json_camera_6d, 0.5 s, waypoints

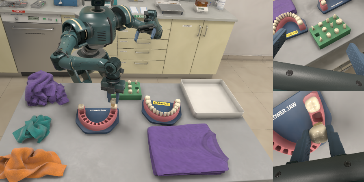R -118 47 1102, -6 77 63, 98 16 -10, 29. L 46 -336 1381, -27 87 -41, -84 -1 54, 110. Base. Camera 870, 8 -78 -62
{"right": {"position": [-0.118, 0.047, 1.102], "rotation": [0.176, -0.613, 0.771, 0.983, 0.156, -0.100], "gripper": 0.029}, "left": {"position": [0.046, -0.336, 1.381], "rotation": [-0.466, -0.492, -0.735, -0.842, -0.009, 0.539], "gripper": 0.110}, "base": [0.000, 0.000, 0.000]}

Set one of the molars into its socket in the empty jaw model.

{"right": {"position": [-0.120, 0.059, 1.114], "rotation": [0.184, -0.611, 0.770, 0.980, 0.170, -0.099], "gripper": 0.000}, "left": {"position": [0.046, -0.336, 1.381], "rotation": [-0.466, -0.492, -0.735, -0.842, -0.009, 0.539], "gripper": 0.110}, "base": [0.000, 0.000, 0.000]}
